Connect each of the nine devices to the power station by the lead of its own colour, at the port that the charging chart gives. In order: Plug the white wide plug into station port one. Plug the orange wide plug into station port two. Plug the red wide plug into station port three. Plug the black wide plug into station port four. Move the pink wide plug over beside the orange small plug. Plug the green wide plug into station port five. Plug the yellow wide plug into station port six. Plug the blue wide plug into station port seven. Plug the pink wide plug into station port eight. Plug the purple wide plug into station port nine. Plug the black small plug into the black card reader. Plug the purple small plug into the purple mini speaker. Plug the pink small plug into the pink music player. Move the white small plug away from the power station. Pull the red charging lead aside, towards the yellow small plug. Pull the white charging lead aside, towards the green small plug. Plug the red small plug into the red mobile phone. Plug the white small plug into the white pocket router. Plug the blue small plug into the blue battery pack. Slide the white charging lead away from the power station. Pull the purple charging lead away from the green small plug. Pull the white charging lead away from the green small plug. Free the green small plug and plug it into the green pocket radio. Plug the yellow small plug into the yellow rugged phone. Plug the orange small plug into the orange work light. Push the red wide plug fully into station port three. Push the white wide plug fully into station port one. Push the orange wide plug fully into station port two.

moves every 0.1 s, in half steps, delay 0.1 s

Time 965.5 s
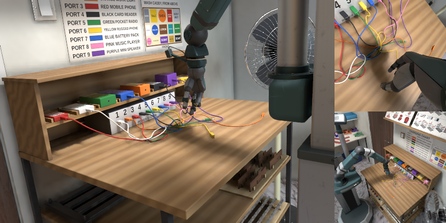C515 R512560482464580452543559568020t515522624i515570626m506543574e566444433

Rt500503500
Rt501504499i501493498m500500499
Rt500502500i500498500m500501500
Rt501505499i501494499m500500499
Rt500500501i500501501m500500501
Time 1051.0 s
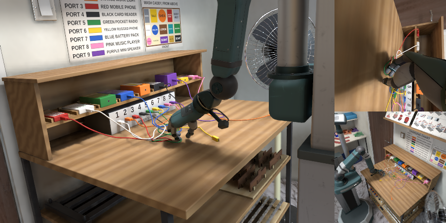C515 R506580471499579562400499499014t515532625i524561626m507562625e553451427

R510500474500496498500
R510500474500496500500
R508500473
R508502475500496500500
R506500483
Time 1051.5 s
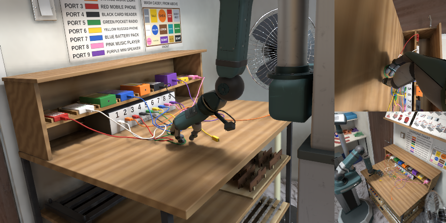C515 R508580465497579562400499496014t515532625i524561626m507562625e553450426

hold
Ri500501500
hold
hold
R500488502
R501476504498502500500
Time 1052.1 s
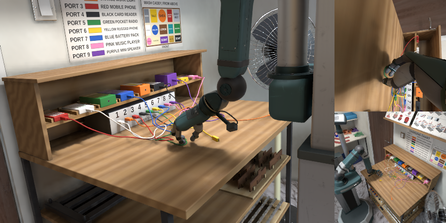C515 R508580463497579562400500495014t515532625i524561625m507562625e553449425

R503462507496504501500
R504456511494508501500
R504462517487514501500
R507472522479522503500
R508478527477526503500
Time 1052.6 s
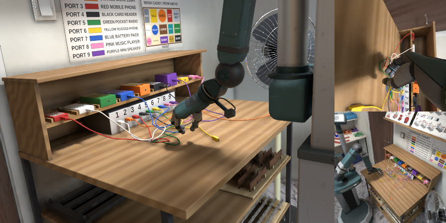C515 R509571466501583556400499503014t515532625i524562625m507562625e560440422

R510480527477526503500
R510482527477528503500
R510484527474530504500
R510486529472534506500
R508492529468540507500
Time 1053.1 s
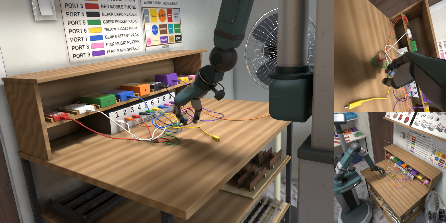C515 R512566472510593534404499529014t515532625i524562625m507562625e565437423

R506496528463546508500
R505500530463550508500
R507500530463552508500
R507502530466554506500
R507500530468554507500
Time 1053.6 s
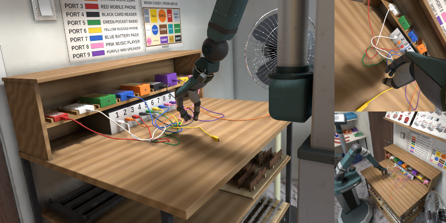C515 R513566478510599498426509566014t515532625i524562625m507562625e567439428

R507502530468556505500
R508502529468556505500
R510502529470556503500
R510502529472558504500
R510504529473558502500
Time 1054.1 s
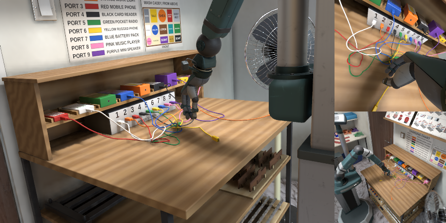C515 R514567484497594467466530589014t515532625i524562625m507562625e567443433

R510504527473558500500
R509504525476558498500
R509502525478558499500
R511502525478558497500
R509502525479558495500
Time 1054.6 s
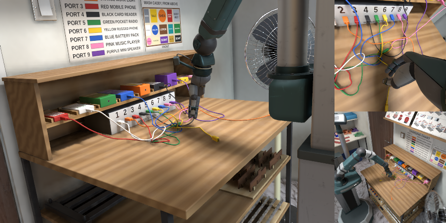C515 R515567490475585454514550586014t515532625i524562625m507562625e567448438

R509504523479556493500
R506502518485546494500
R506500512491532496500
R503500505495516497500
hold
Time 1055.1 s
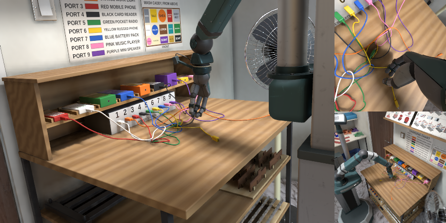C515 R517567495461581456547559565014t515532625i524562625m507562625e567452442

hold
R500500500500500500500
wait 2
Rt500495501i500506502m499496497
Rt499482502i498521503m499486485
Rt499467501i496533501m499482468
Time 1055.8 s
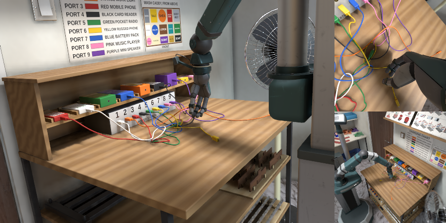C515 R517568495461580455548559564017t515530625i524565627m506559624e567453442

Rt500463498i494533498m500488459
Rt501473496i495523496m500496469
Rt501484496i495513496m501499484
Rt500493498m501498493
Rm501500495
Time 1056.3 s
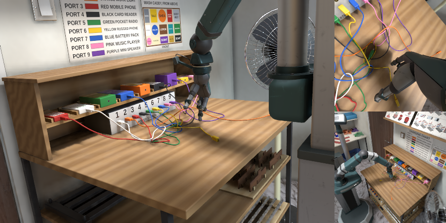C515 R517568495461580455548559564070t515489623i516604624m506543578e567453442

Rm500501496
hold
hold
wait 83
R494498501505486503500t500508502i500486502
R489498504511472505500t500512502i500482502
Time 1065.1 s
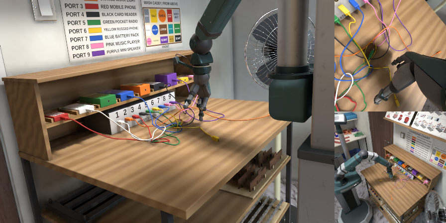C515 R516568495462581455546559567069t515489623i515603624m506544574e567453442

R485498503513466505500t500514501i500484501
R485500503513466505500t500511500i500489500
R485500503513464505500t500509500i500489500
R487500503514464503500t500510500i500488500
R487498503514466503500t500511500i500488500
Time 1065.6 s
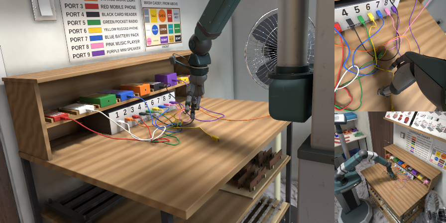C515 R513567496473585454519551584039t515507625i515579626m506544574e566452441

R485498503514466503500t500509500i500488500
R484498500516466502500t500509500i500488500
R484500500516466502500t500509500i500488500
R485500501516466502500t500510500i500494500
R485500501516466500500t500512500i500495500
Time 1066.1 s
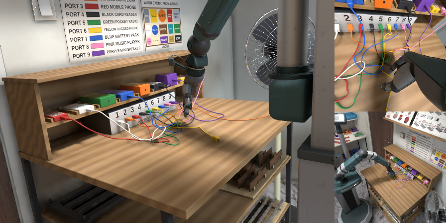C515 R509568497485590460490539591017t515521625i516562626m506544574e565451439

R485498501516466500500t500512500
R485498501518466500500t500503499i500494499m500500499
R485498501518466500500t500504499i500499499m501500500
R484498500519466498500t500503500i500501500m501500500
R484500498519468498500m500500501
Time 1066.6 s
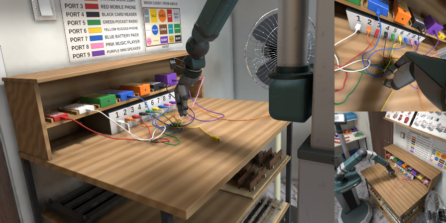C515 R506567498497596472462525589005t515531624i516559625m507544574e564451438

R486500499519468498500t500502500m499500500
R486498499519468496500
R486498499521468497500
R486500499521468497500
R486500499521468497500
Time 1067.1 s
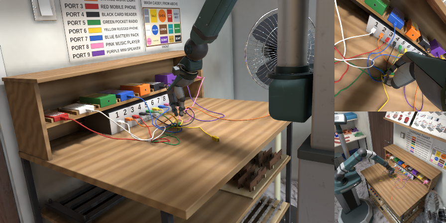C515 R503568498505599490437511577004t515533624i516560626m506544574e562450436

R486500499522468495500
R486500499522470495500
R486500497522470495500
R488500497522472495500
R492500498515482497500
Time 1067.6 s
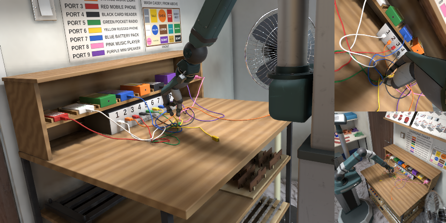C515 R499568499510599512419501558004t515533624i516560626m506544574e561450435

R496500499
hold
hold
R493504503
R486506507
R478512513500498500500
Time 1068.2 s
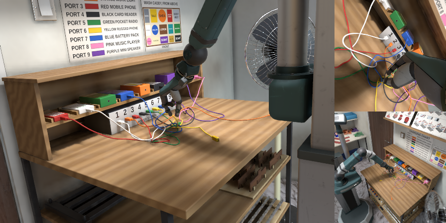C515 R498568499509598515417500556004t515533624i516560626m506544574e560452435

R474516516
R476520515
R484524508
R493524504500500500500
R497524503
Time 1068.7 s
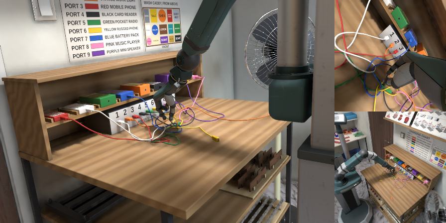C515 R492573503509599514417500555004t515533624i516560626m506544574e557459438

R500522502
R500516500
R502508499
R505504495
R508504494
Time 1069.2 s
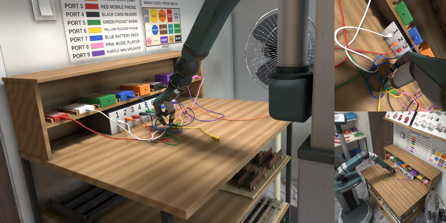C515 R493577503509599514417500555004t515533624i516560626m506544574e556461439

R510504492
R508508494
R505512495
R502512499
R502508499
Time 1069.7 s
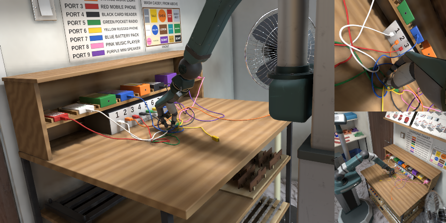C515 R494579501509598514417500555003t515534624i516560626m506544574e556461439

hold
hold
R500500500
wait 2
Rt500504500i500494500
hold
Rt500504500i501494500
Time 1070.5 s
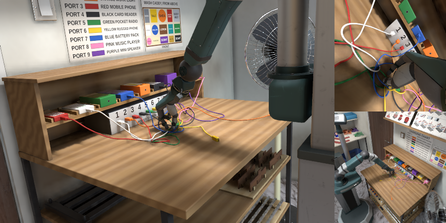C515 R494580501510598514417500555001t515535624i516558626m506544574e556462439

Rt500504500i501493499
Rt500504500i501494499
Rt500504500i501494499
Rt500506500i501494499
Rt500507499
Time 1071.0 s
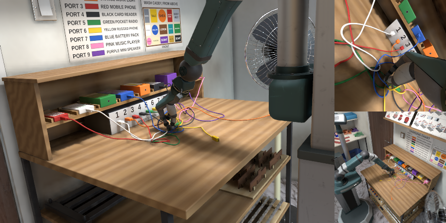C515 R494580501510598514417500555000t515538625i517553626m506544574e556462439

Rt500506499i500497499
Rt501509496i501491497m500500499
Rt501514494i502485494m501500497
Rt502518493i503481493
Rm500500497
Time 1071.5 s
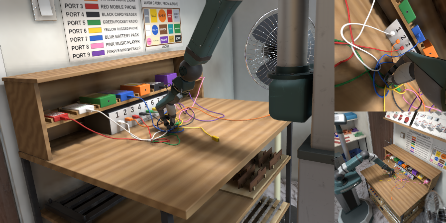C515 R494580501509598514417500555000t515539625i517551626m506544572e556462439

Rm500500497
Rm500500497
Rt501518494i500484493m500500497
Rm500500497
Rt503517494m500500497
